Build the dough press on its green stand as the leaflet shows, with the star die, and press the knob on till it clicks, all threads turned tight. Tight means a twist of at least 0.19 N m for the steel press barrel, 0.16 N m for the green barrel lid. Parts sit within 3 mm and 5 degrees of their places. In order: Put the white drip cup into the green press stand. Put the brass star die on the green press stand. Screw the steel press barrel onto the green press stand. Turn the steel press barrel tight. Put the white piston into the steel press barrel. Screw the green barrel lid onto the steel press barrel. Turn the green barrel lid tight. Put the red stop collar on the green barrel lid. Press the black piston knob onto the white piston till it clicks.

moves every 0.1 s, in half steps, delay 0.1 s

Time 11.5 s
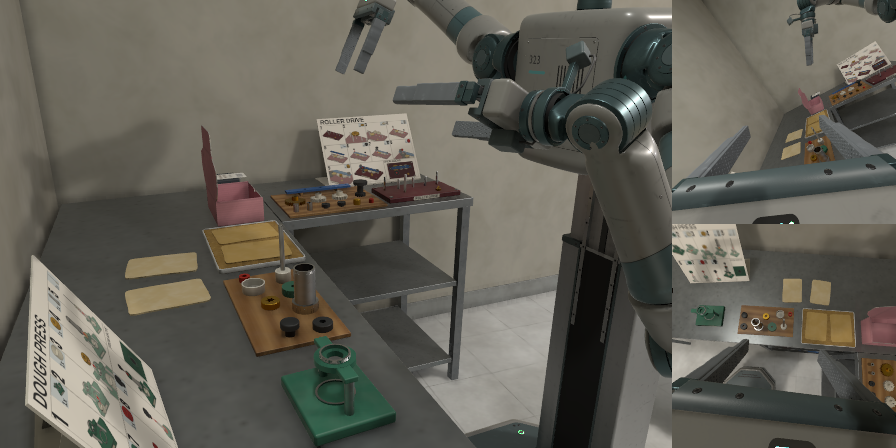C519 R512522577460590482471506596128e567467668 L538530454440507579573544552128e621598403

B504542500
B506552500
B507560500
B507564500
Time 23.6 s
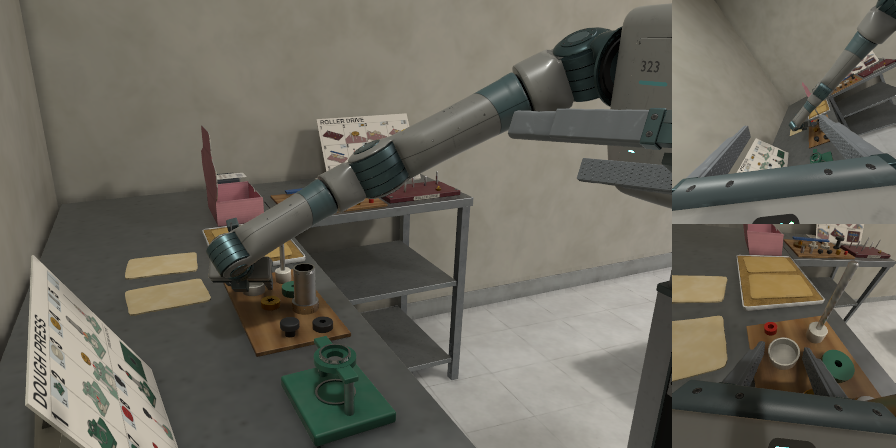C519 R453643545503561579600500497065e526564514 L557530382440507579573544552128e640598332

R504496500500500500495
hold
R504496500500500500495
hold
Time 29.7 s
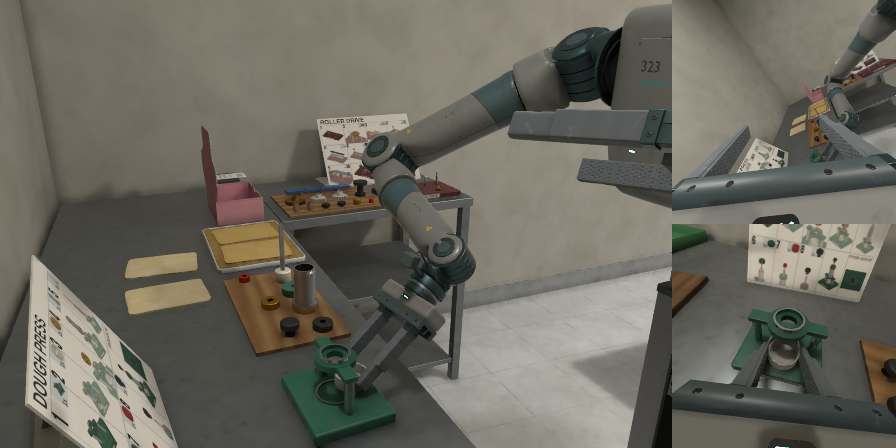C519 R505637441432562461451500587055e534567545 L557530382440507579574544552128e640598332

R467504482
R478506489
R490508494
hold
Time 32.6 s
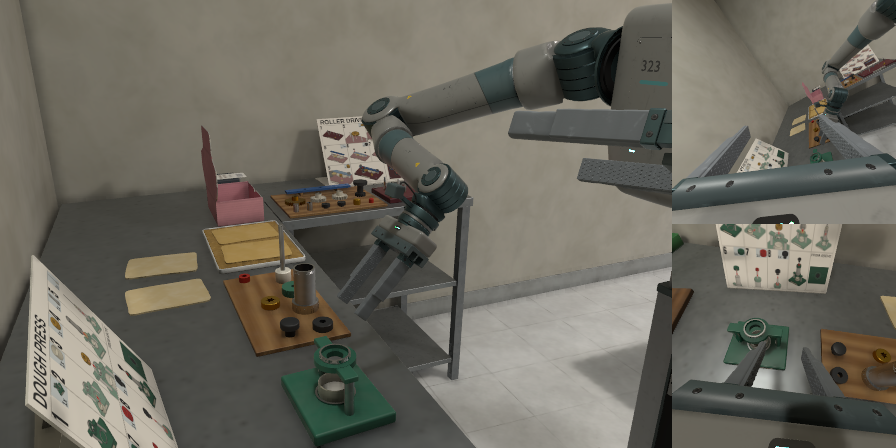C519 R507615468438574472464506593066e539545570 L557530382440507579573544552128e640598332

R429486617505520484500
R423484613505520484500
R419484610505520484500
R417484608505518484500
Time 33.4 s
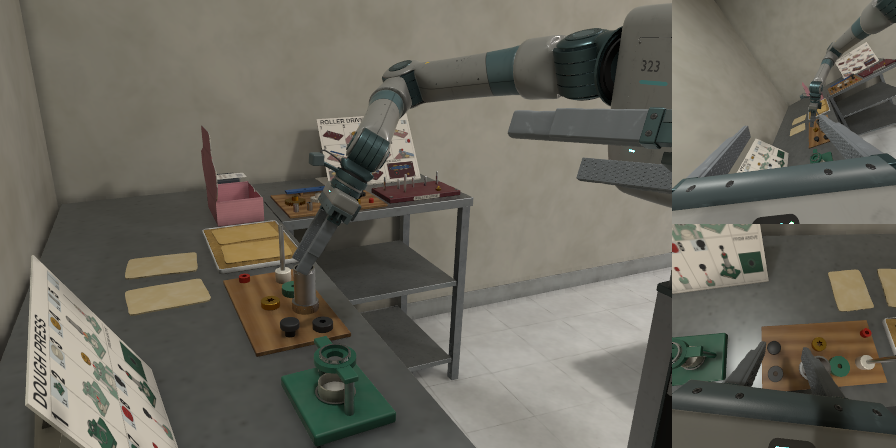C519 R481611505449585488487506599066e549528587 L557530382440507579573544552128e640598332

R426546597507524482500
R440572579507526482500
R461592558507524484500
R480596535507520488500
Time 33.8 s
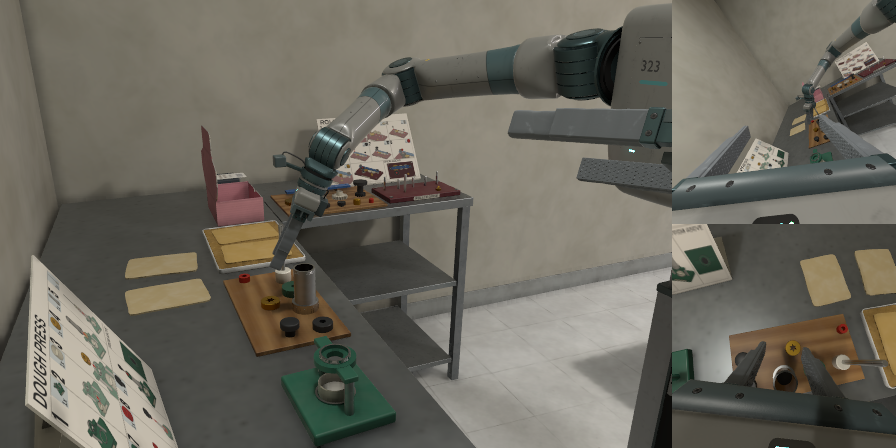C519 R469620521458591498501503600066e546530584 L557530383440507579573544552128e640598332

R495582518506514492500
R502556506504510496500
hold
hold
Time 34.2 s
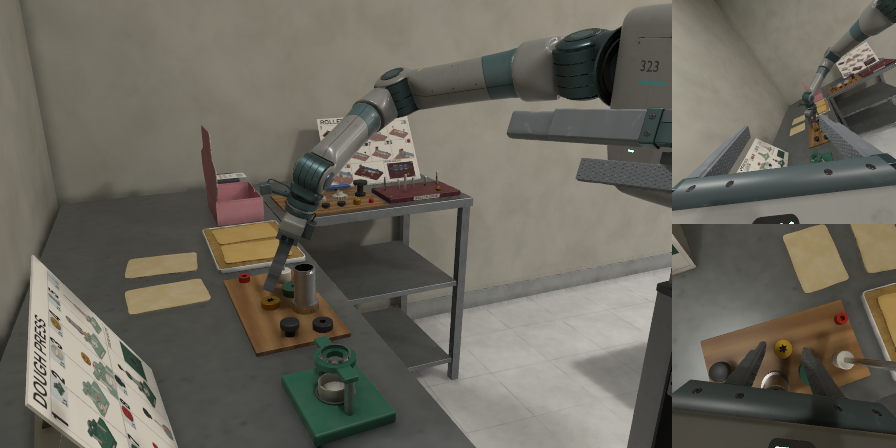C519 R467633524463593503510500600066e543535580 L557530382440507579574544552128e640598332

hold
R502498500
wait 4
R504496498
hold
hold
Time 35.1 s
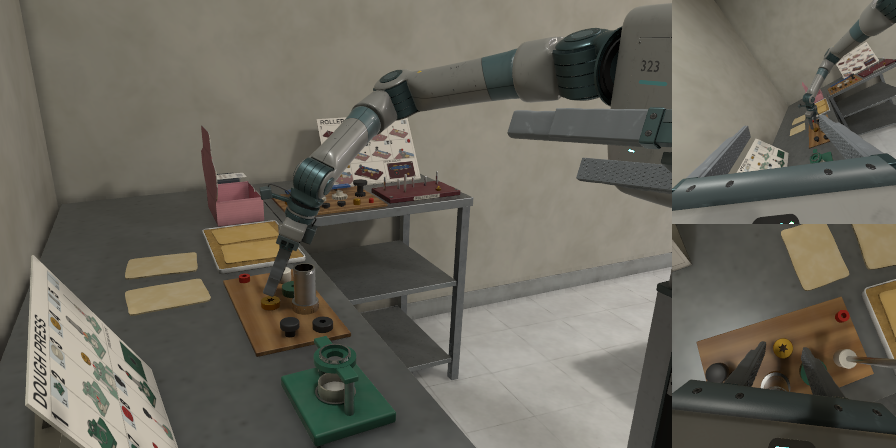C519 R467634524462593504510500599066e543535580 L557530382440507579573544552128e640598332

hold
R498510500500500500495
R492522500
R488536499500500500495
R488540499
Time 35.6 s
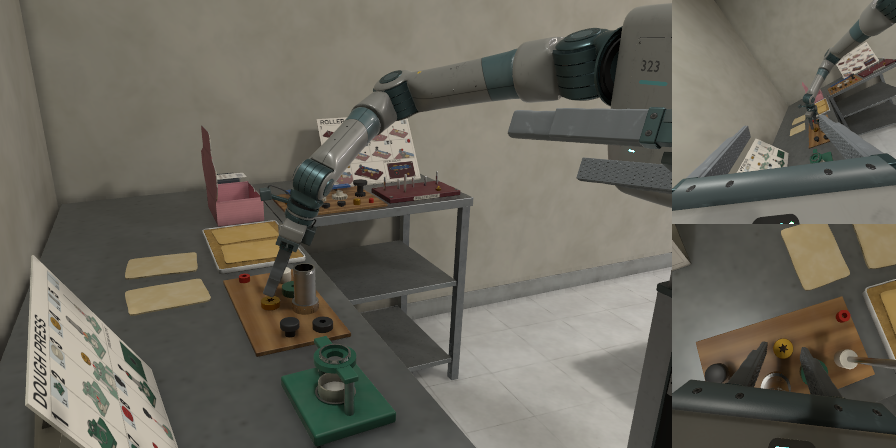C519 R466636524463593504510500599055e542536578 L557530382440507579573544552128e640598332

R494536500
R498528500
R502516500
hold
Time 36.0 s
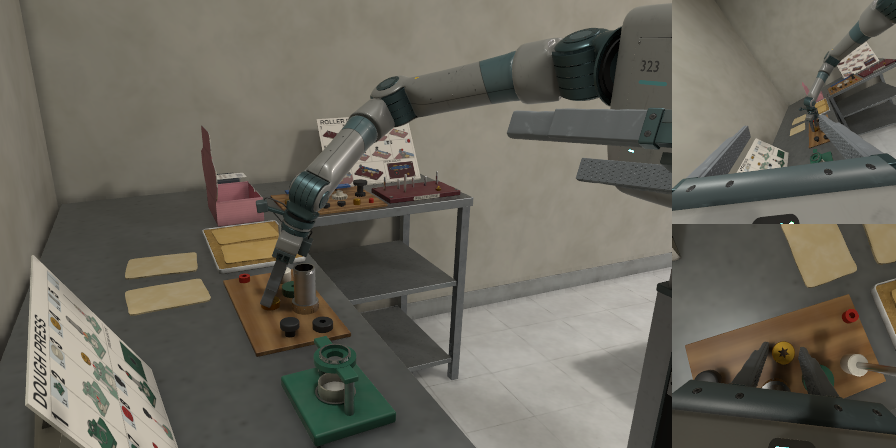C519 R465642524463593504510500599056e542539576 L557530382440507579574544552128e640598332

hold
hold
R502498498502500500460
R502498498502500500460
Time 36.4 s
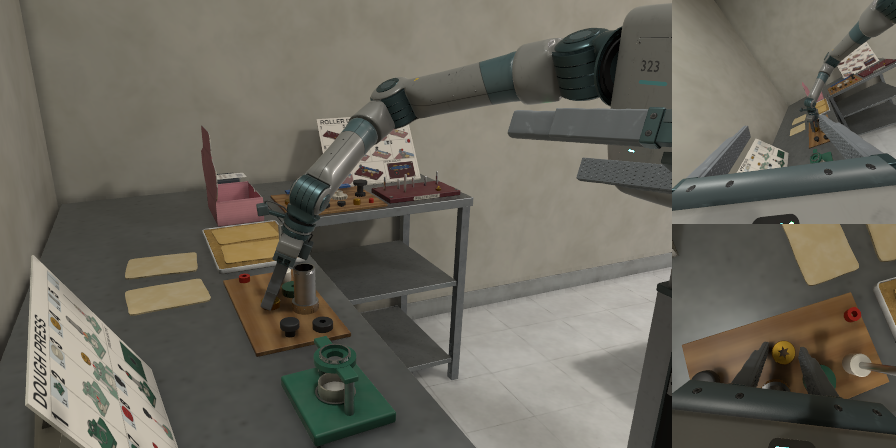C519 R465643524463593504510500599054e541539576 L557530382440507579573544552128e640598332

R502498500500500500460
R502498500500500500490
R502494500500500500490
R502474498500498500490e496486500
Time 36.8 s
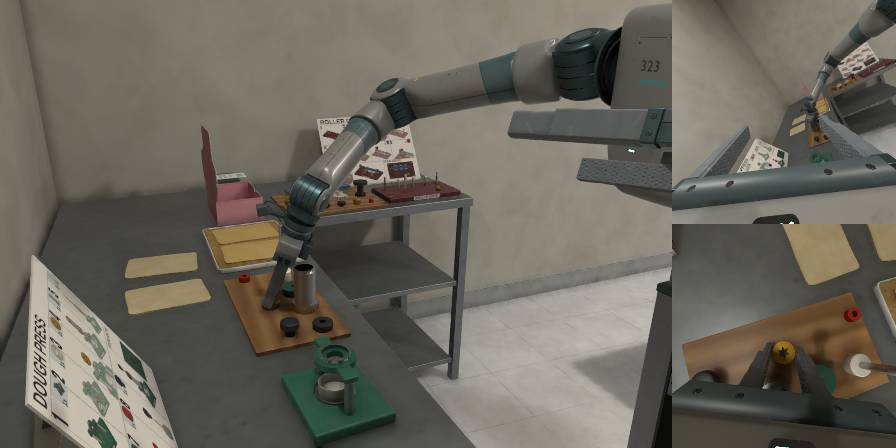C519 R465643524463593504510500599043e541539576 L557530382440507579573544552128e640598332

R502452492500494500500e498474506
R504436460500488498500
R510432422500482498500
R515438387500478498500
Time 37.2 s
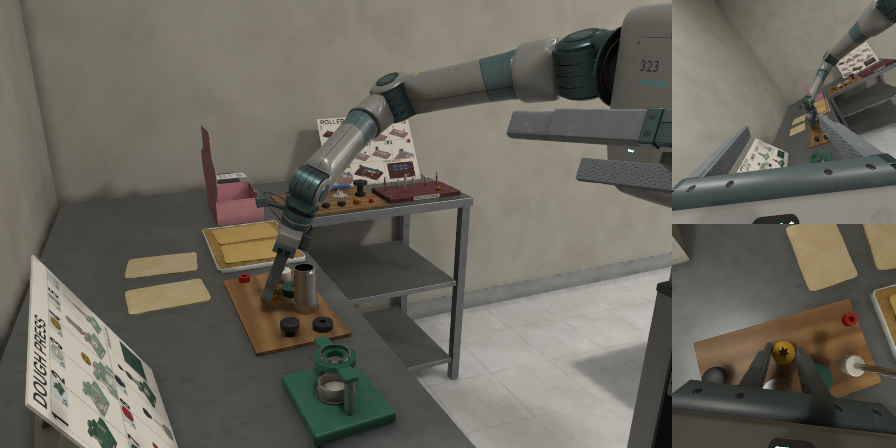C519 R465635519463593502505500600043e540535576 L557530383440507579573544552128e640598332

R524446369500476498500
R538454364500474498500
R552456368500474500500
R564454375500476500500e468494455
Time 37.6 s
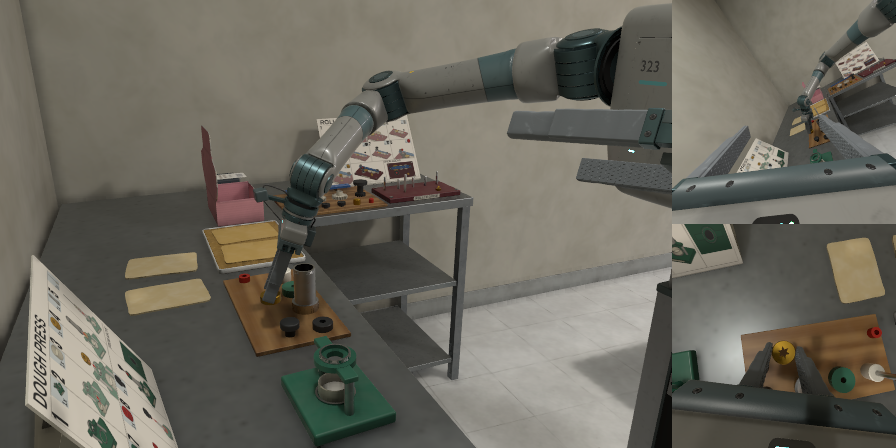C519 R470627497464593497490499600043e535535569 L557530382440507579574544552128e640598332

R572454377498476500500e468492453
R577454381498476500500e466490446
R579456381500476500500
R583456384500476500500
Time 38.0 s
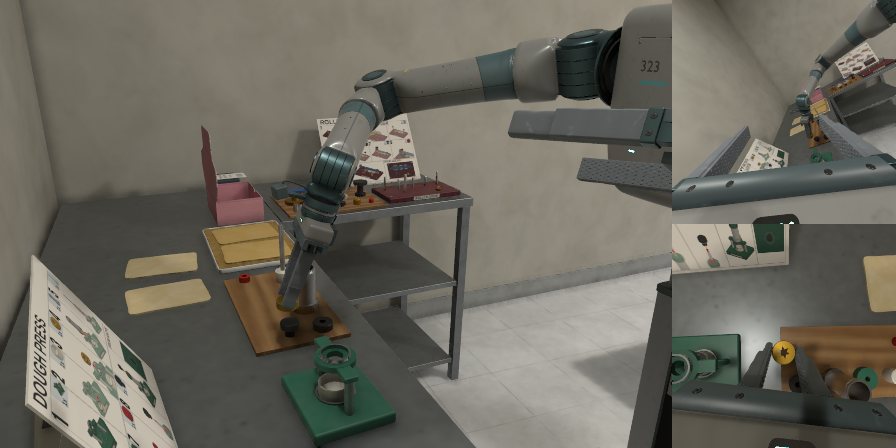C519 R482620477465593492477500597043e530533561 L557530382440507579573544552128e640598332

R585458386500476500500
R585458386498476500500
R585462386498476500500
R583470388498474500500
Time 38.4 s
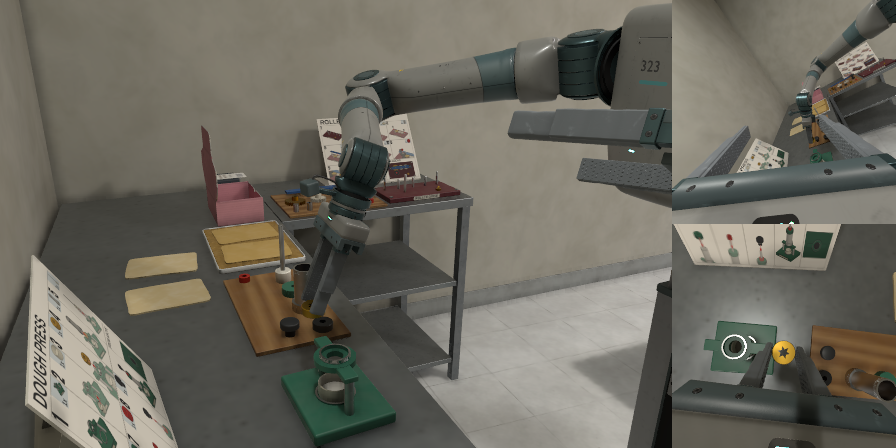C519 R495613458466593487464500593043e524533550 L557530382440507579573544552128e640598332

R579482395500474500500
R562502419500478502500
R540518448500482502500
R521522477
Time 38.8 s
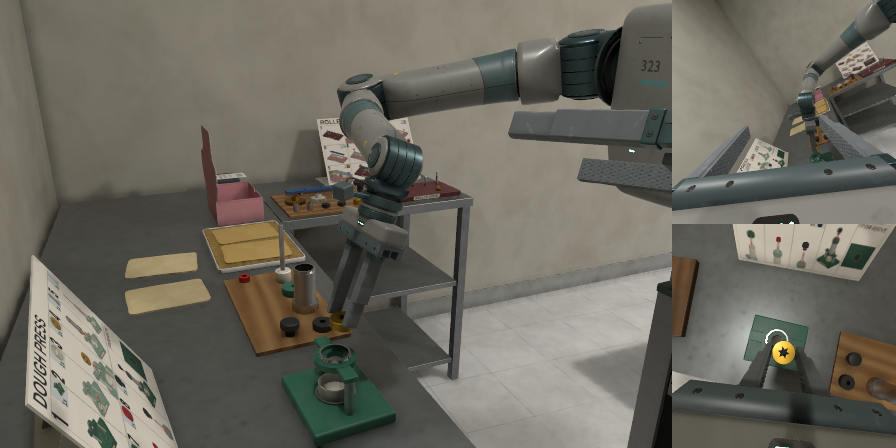C519 R506613443467593483452499588043e520535538 L557530382440507579573544552128e640598332

hold
hold
hold
hold
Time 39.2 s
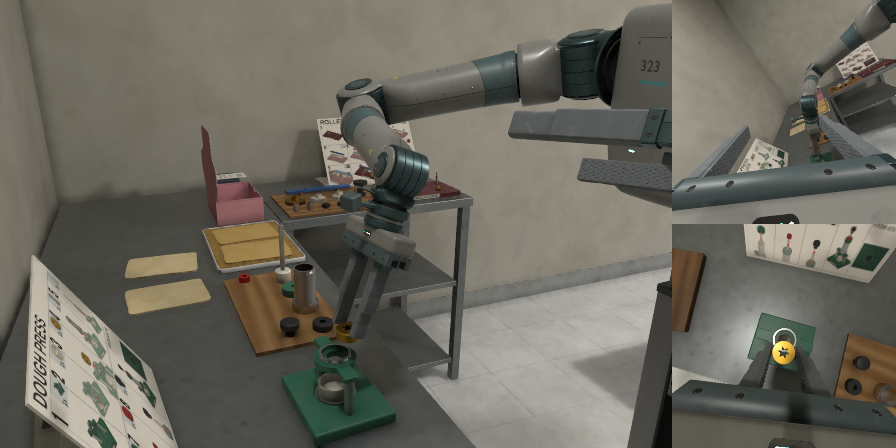C519 R507615442468593482450499586043e520536537 L557530382440507579573544552128e640598332

hold
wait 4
R488504495
R475510487
R469514483498500500500
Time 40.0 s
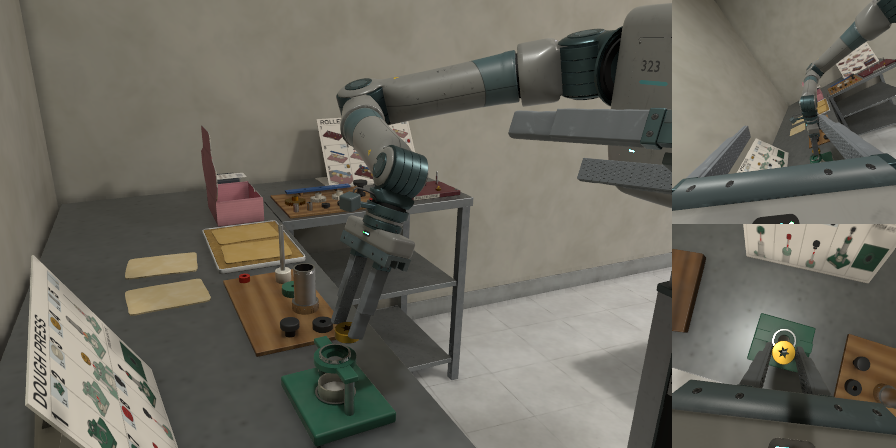C519 R505616441468593482450499586043e520537537 L557530382440507579573544552128e640598332

R471512483
R482512489
R492512496
R498516500
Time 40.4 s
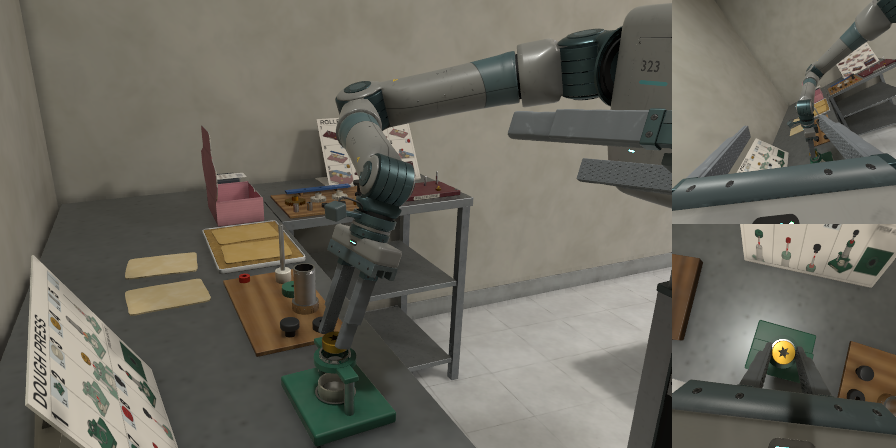C519 R501618439468593481450500586043e520538535 L557530382440507579573544552128e640598332

R502518500
R502516500
R502512502
hold
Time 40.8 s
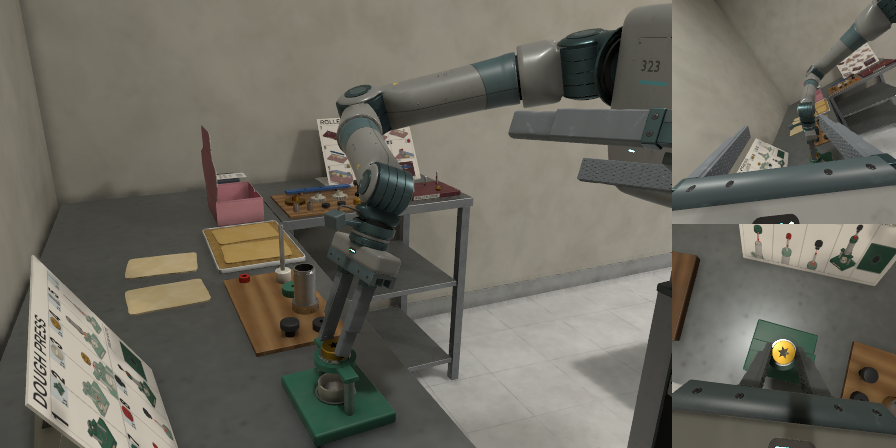C519 R501621439468593481450500586043e520540535 L557530382440507579573544552128e640598332

hold
R502498502
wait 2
R502500500500500500523
hold
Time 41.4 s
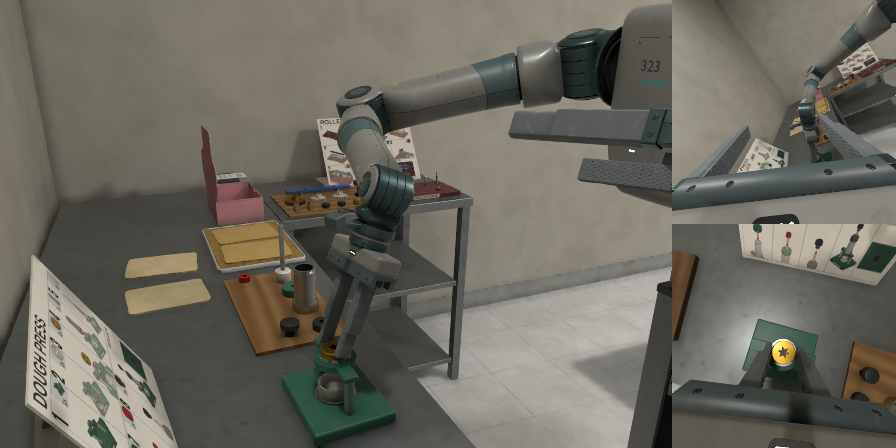C519 R501622439468593481450500586043e520540535 L557530382440507579573544552128e640598332

hold
R502498502
R502486502
R502466502500502498500
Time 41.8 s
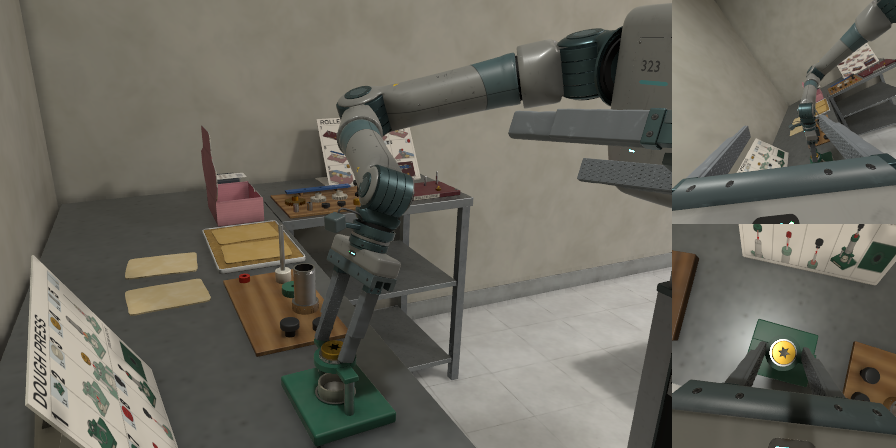C519 R501622439468593481450500586066e520540535 L557530382440507579573544552128e640598332

R499450520502504494500
R494446552503510488500
R486458589505514484500
R479476617505516482500
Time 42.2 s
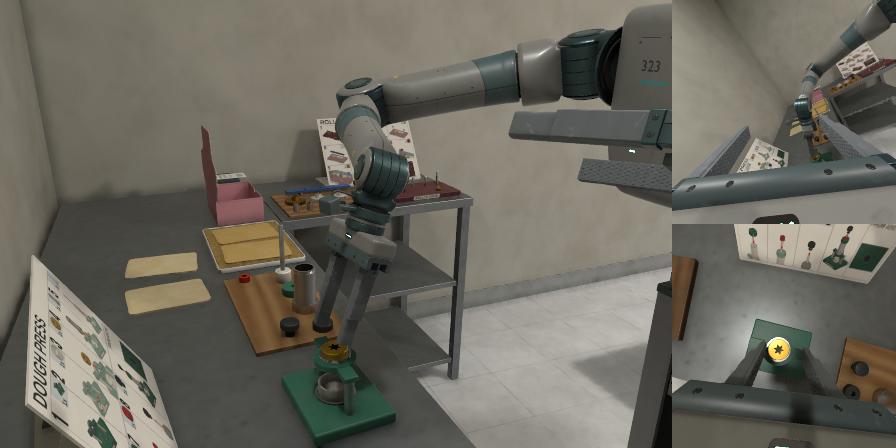C519 R500615443471594483453501588066e520536537 L557530382440507579573544552128e640598332

R476492633505518482500e532470598
R476500641505518482500
R476500641505518482500
R476500639507516482500
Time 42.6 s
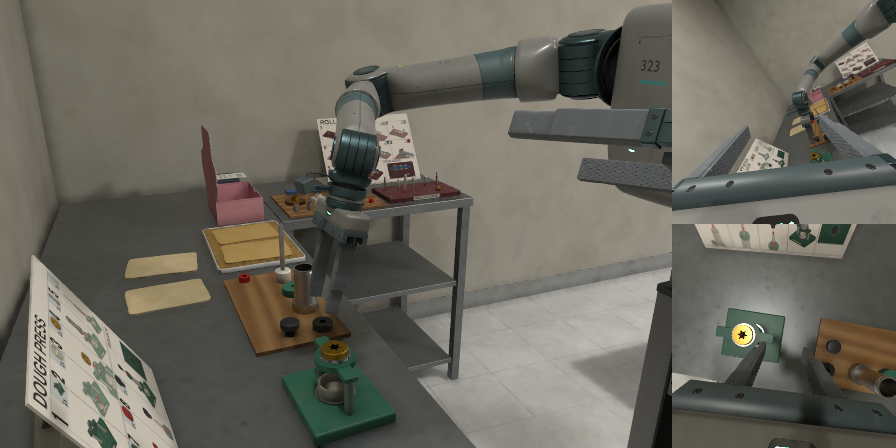C519 R496613465479597488462503592066e525531553 L557530382440507579573544552128e640598332

R476500639507516484500
R476500641507518484500
R476502641507518484500
R476500639507518484500
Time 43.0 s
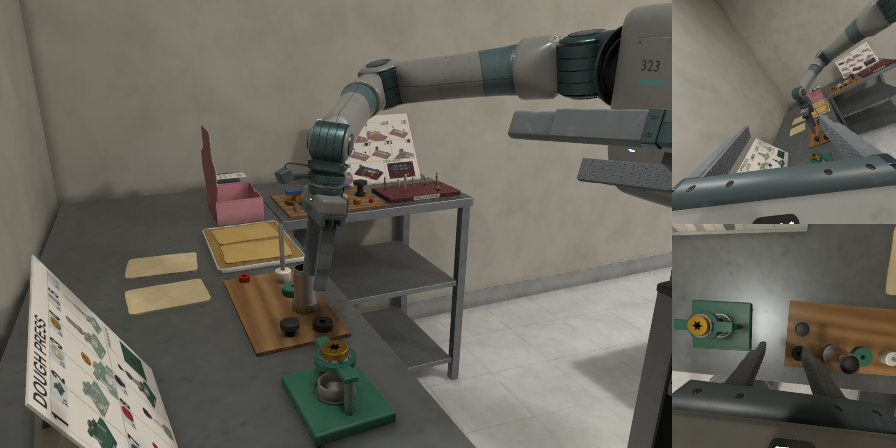C519 R491614491489599493473503596066e535527571 L557530382440507579573544552128e640598332

R476500637509516484500e536484550
R476500631509516484500e530486539
R481500615509514486500e523488529
R484498591506512490500e517492521
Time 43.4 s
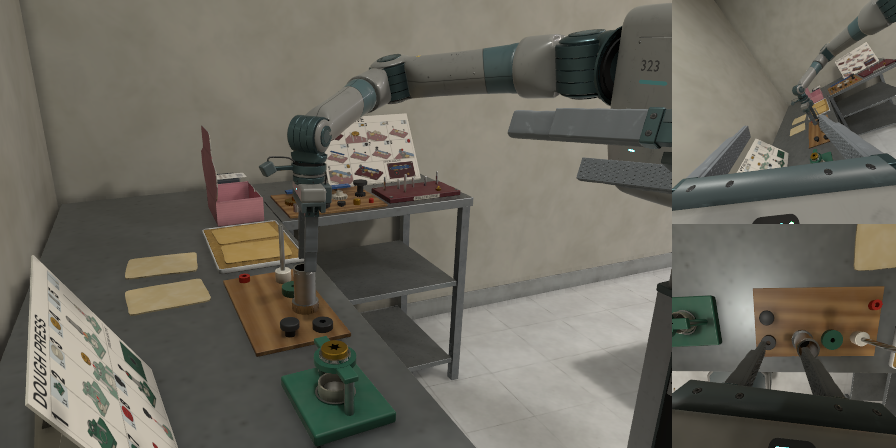C519 R487614513497600498482501598066e541525579 L557529382440507579573544552128e640598332

R491498562504508494500
hold
hold
R502498502
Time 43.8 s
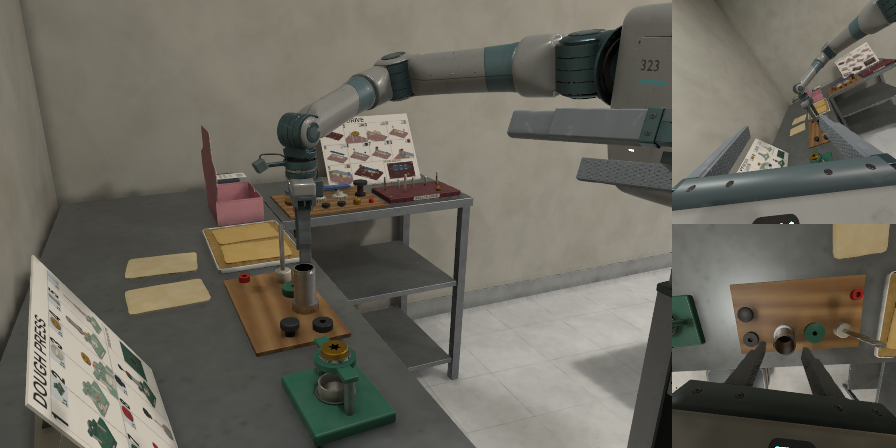C519 R486614521500600500485500599066e543524581 L557530383440507579573544552128e640598332

hold
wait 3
R504496496
hold
hold
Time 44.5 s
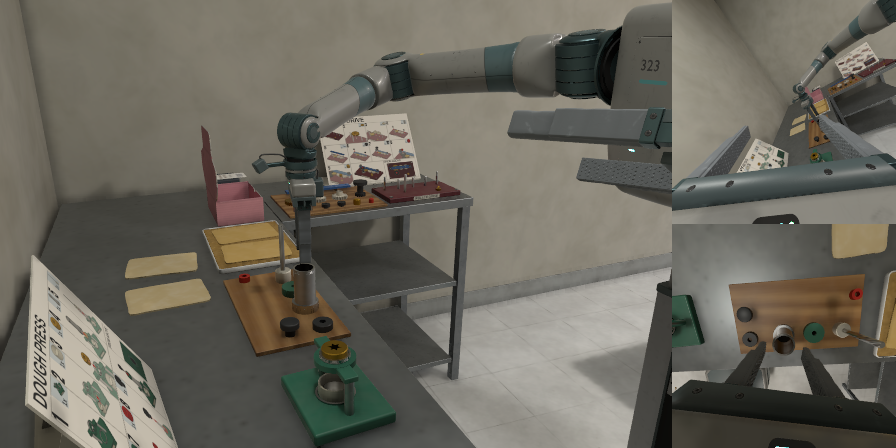C519 R486614521500600500485500599066e543524581 L557530383440507579574544552128e640598332

hold
hold
R502518500
R502540500
R502566500
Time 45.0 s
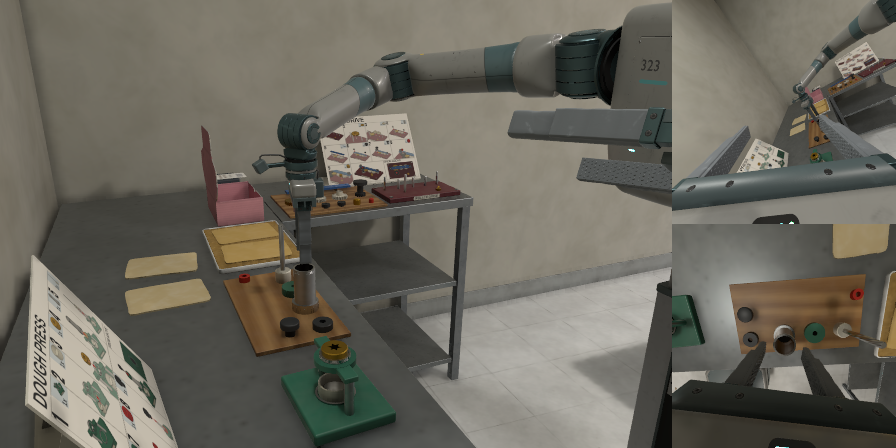C519 R486617521500600500485500599066e542525580 L557530382440507579573544552128e640598332

R500576500
R502570500
R502554500
R502530500
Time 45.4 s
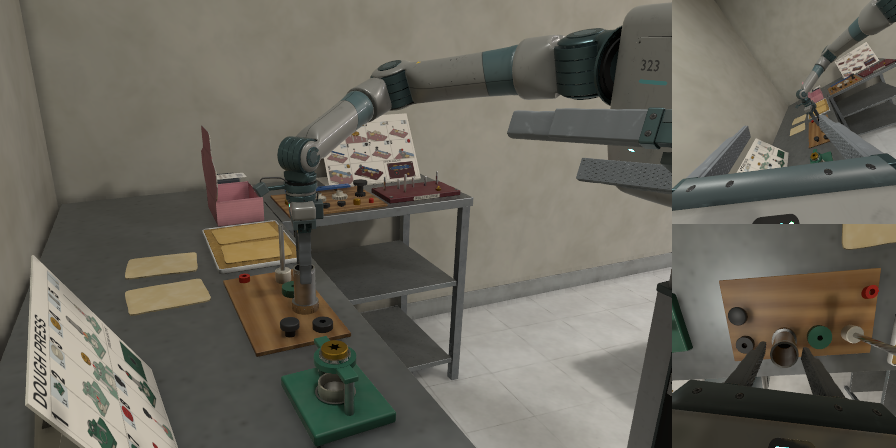C519 R486628521500600500485500599066e541530578 L557530382440507579574544552128e640598332

hold
hold
hold
R504498498500500500460
R504498498500500500460
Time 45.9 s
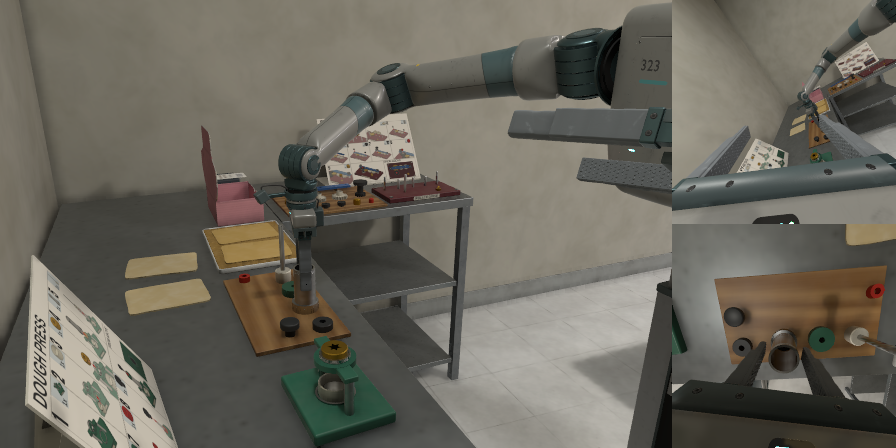C519 R486630521500600500485500599066e541531578 L557530382440507579573544552128e640598332

R504498500500500500460
R502498498500500500490
R502494498500500500490
R502474498500496500490
R504452492500488500500
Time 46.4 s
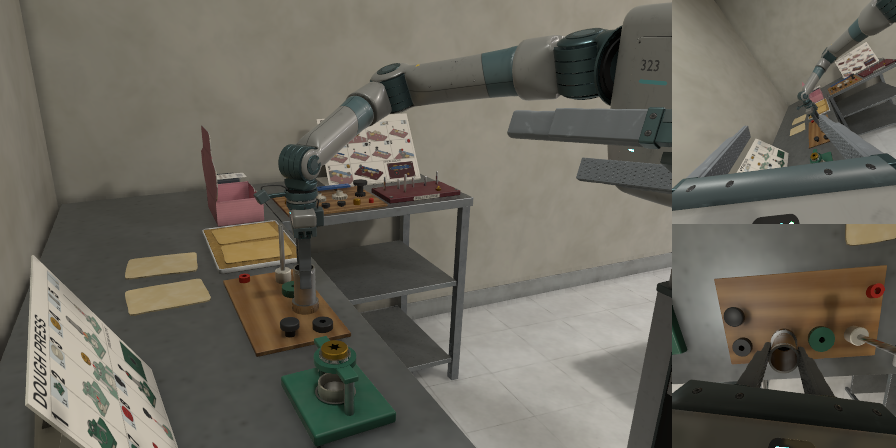C519 R486630521500600500486500599048e541531578 L557530383440507579574544552128e640598332

R512430464500476500500e490474494
R521422429500466500500e477474477
R529426395500458500500e462480456
R532434375500456500500e454486444
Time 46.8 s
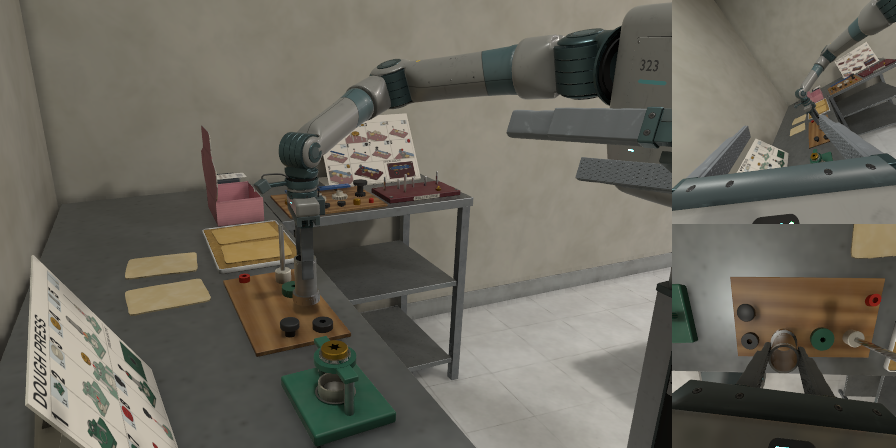C519 R487620514500600500472500596048e539527576 L557529383440507579573544552128e640598333

R534442369500456500500e449490432
R536444367500456500500e447484426
R536444367500456500500
R538444368498456500500
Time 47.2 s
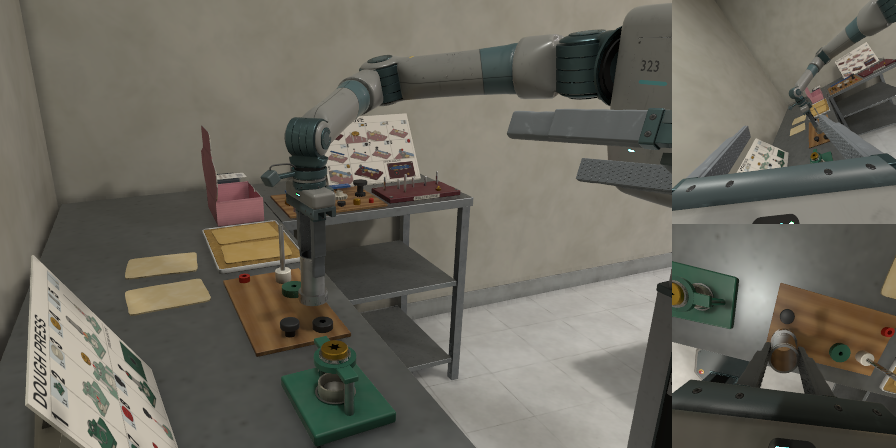C519 R493611493500600501448500586048e530524564 L557530382440507579574544552128e640598332

R538444370500456500500
R536444367498454500500
R536446367500454500500e453480392
R536450369500454500500e457480388
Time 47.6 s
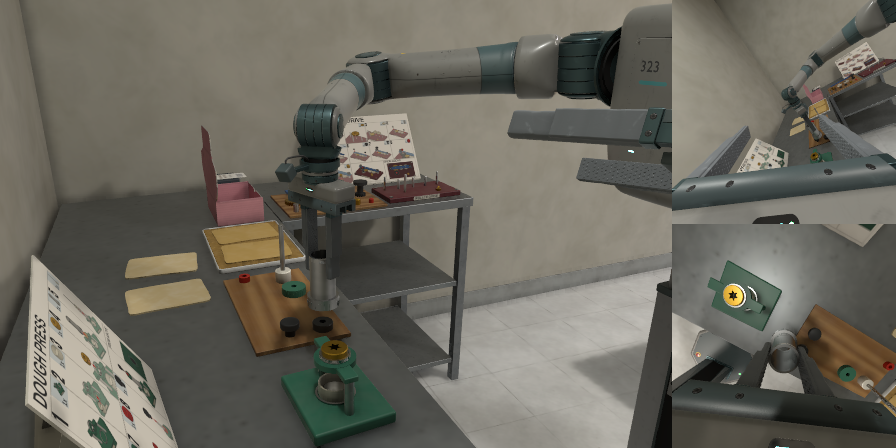C519 R498603471500600500428500570048e522522549 L557530382440507579573544552128e640598332

R536460373500454500500e463482390
R531474385498454500500e471492397
R524498415498460500500e480502419
R516518447498468500500 Le498500502
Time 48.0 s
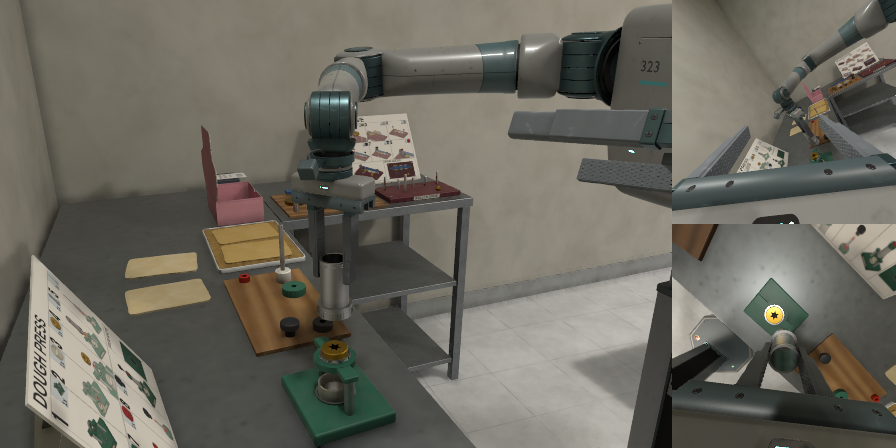C519 R503597450500600501412500548048e517520532 L557530382440507579573544552128e640598332

R509522478
hold
hold
hold
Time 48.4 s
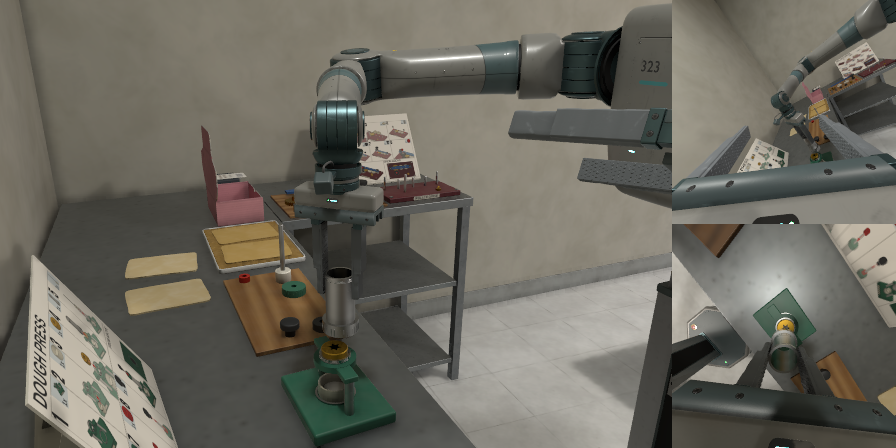C519 R505600446500600500408500538048e516521529 L557530382440507579573544552128e640598332

hold
hold
R497500486
R491504472
R488508463500498502500
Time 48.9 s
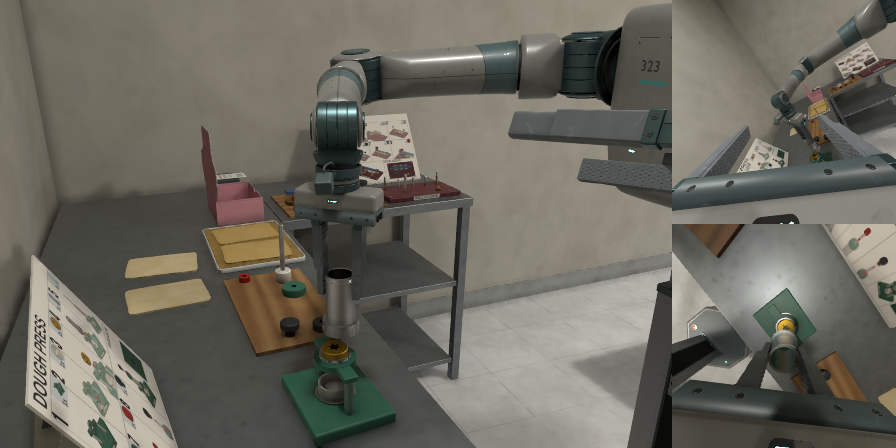C519 R504601445500600500408500539048e516521527 L557530382440507579573544552128e640598332

R488508465
R493510478
R496512490
R500516500
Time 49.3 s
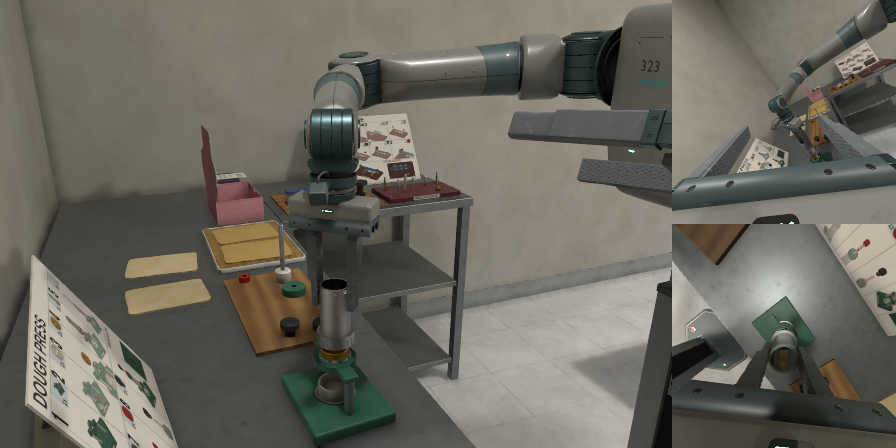C519 R502603439500600500407500538048e515523522 L557530382440507579573544552128e640598332

R502516502
R502516502
R502512500
R502512500
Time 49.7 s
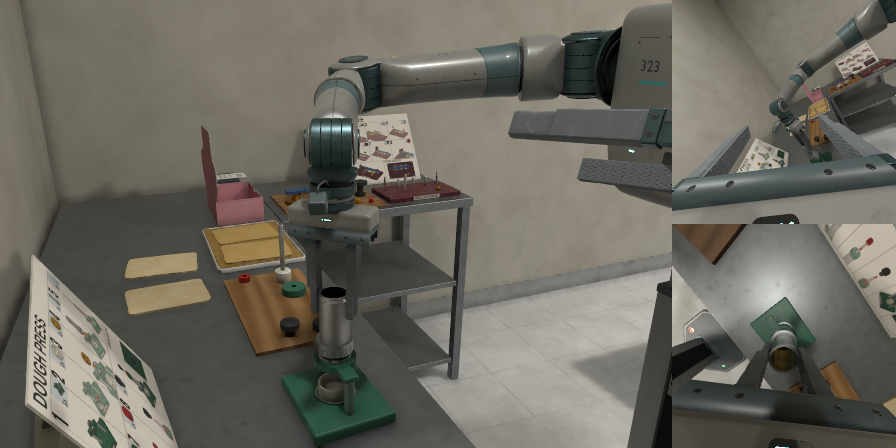C519 R502606439500600500407500538048e516525522 L557530382440507579573544552128e640598332

R502510500500504500500
R502506502500518500500
R504506502500538500500
R504506502500562500500
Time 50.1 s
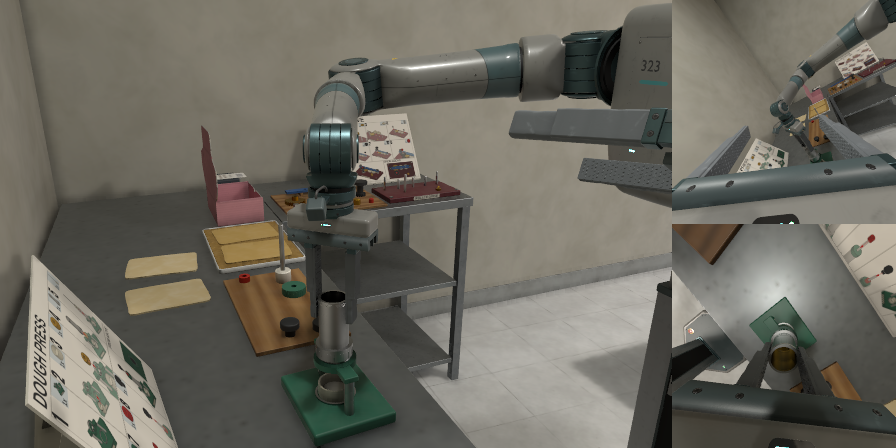C519 R502607439500600500408500540048e515525522 L557530382440507579573544552128e640598332

R502500500500582500500
R502500500500604500500
R502500500500622502500
R502500500500634502500e500510494
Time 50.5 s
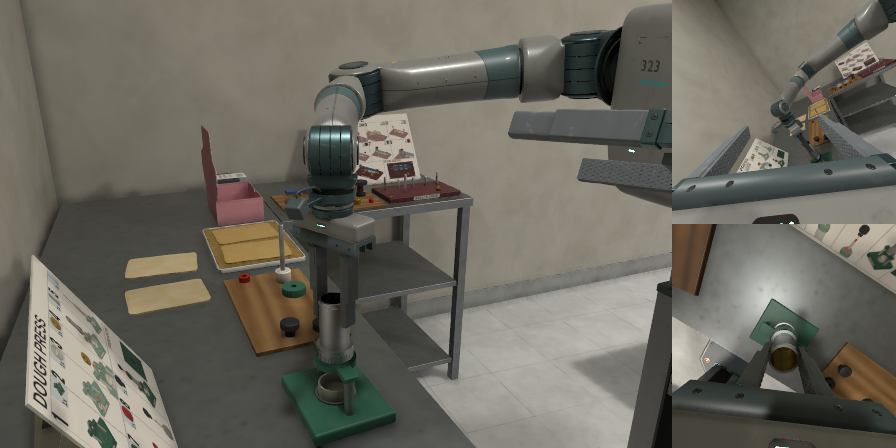C519 R502608439500600500439500579048e516528522 L557530382440507579574544552128e640598332

R502500500500638502500
R502500500500640502500
R502500500500640502500
R502500500500640502500e500510494
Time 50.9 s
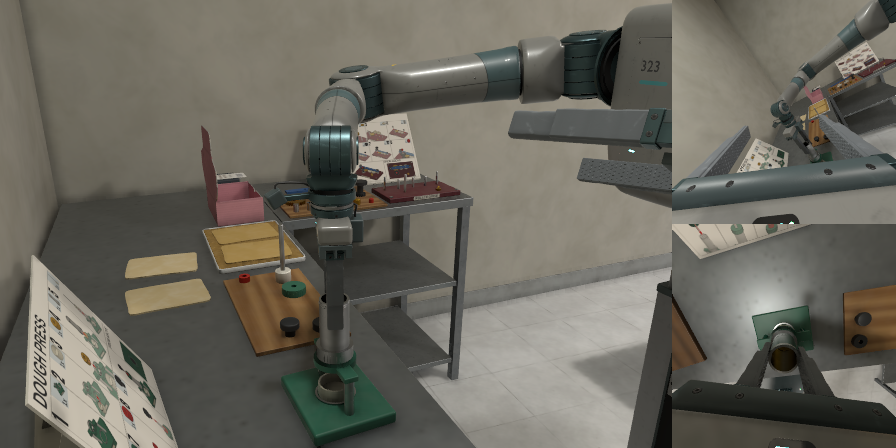C519 R502608439500600500503500600048e516529522 L557530382440507579574544552128e640598332

R502498500500640502500
R502498500500640502500
R502498500500640502500
R502498500500640502500
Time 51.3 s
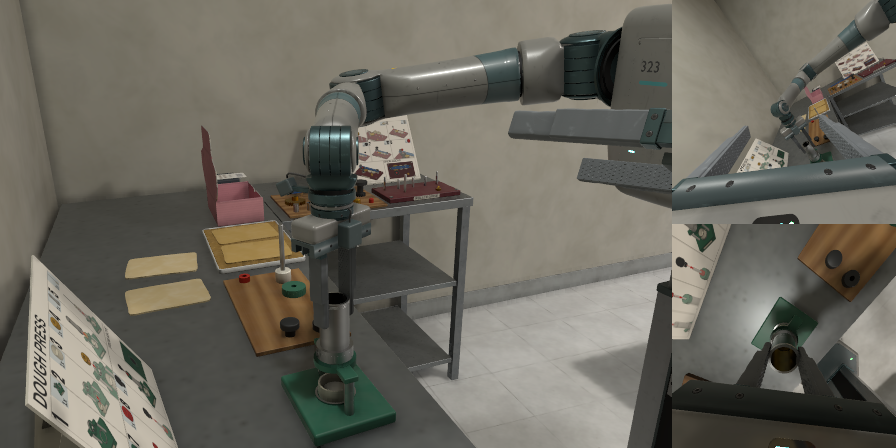C519 R502608439500600500581500559048e516532523 L557530382440507579574544552128e640598332

R502498500500640502500e502516496
R502498500500640502500
R502498500500640502500e502514496
R502498500500640502500
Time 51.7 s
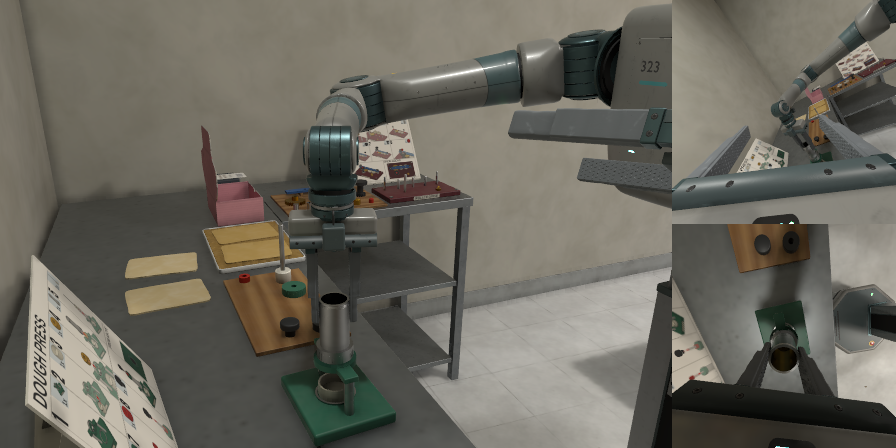C519 R502608439500600500599500483048e517534523 L557530382440507579573544552128e640598332

R502498500500640502500e502514496
R502498500500640502500
R502498500500640502500
R502498500500640502500e502516494
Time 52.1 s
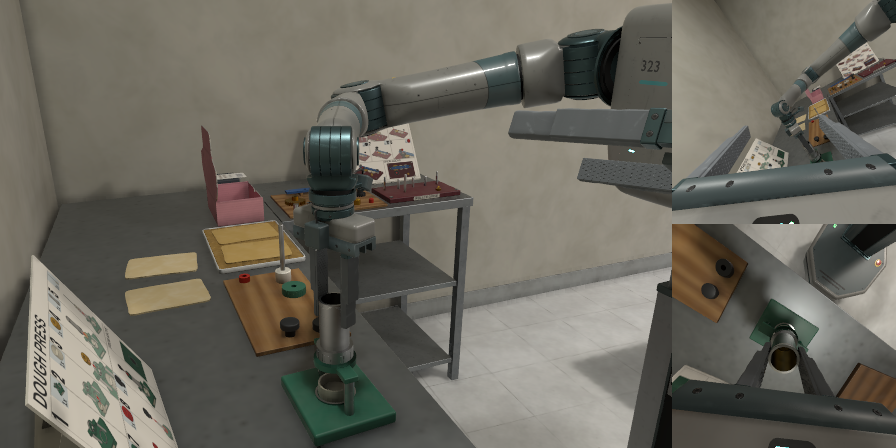C519 R502608439500600500557500418048e517537523 L557530382440507579573544552128e640598332

R502498500500640502500
R502498500500640502500
R502498500500640502500e502516492
R502498500500640500500
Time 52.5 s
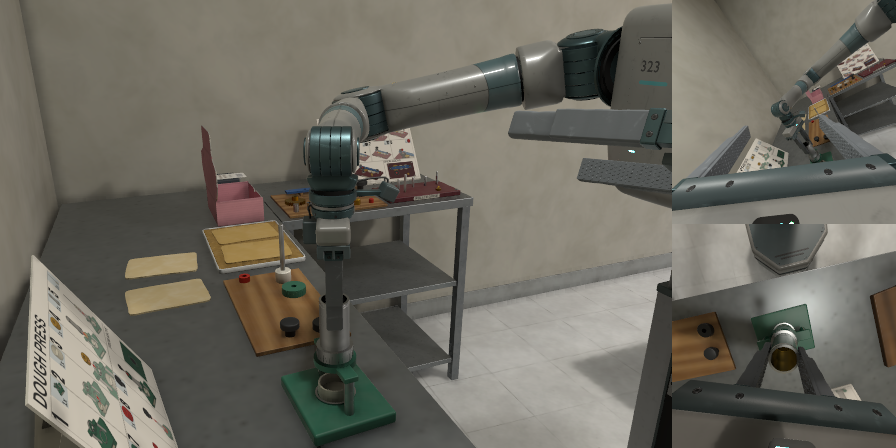C519 R502608439500600500480500402048e518540523 L557530382440507579573544552128e640598332

R502496500500640500500
R502496500500640500500
R502496500500632500500e504518492
R502496500500594500500
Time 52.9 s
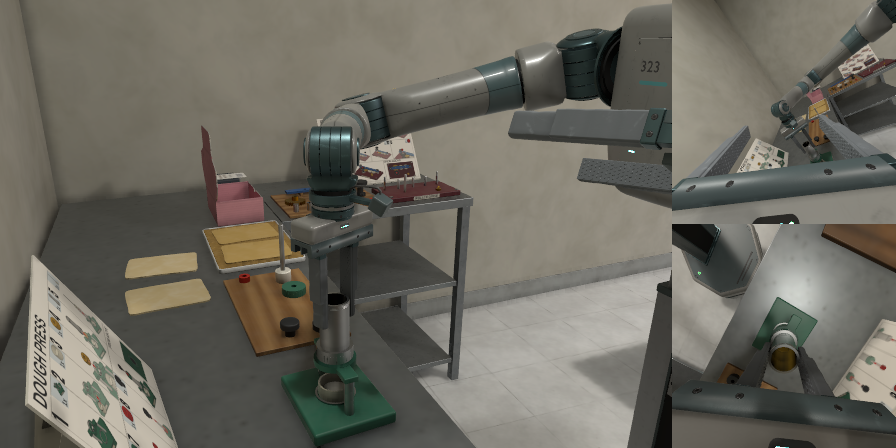C519 R502608439500600500421500438048e519542523 L557530382440507579573544552128e640598332

R502496500500552500500
hold
hold
hold
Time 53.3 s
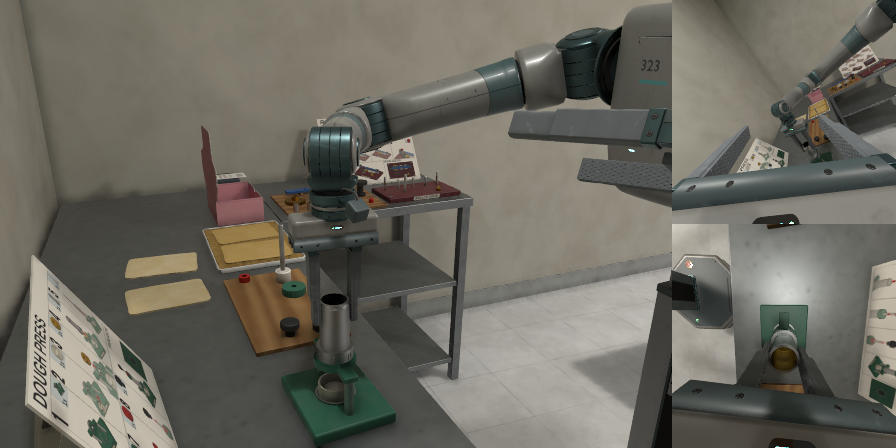C519 R502608439500600500403500476048e519544523 L557530382440507579573544552128e640598332

hold
R502498500500500500513
hold
R502498502
hold
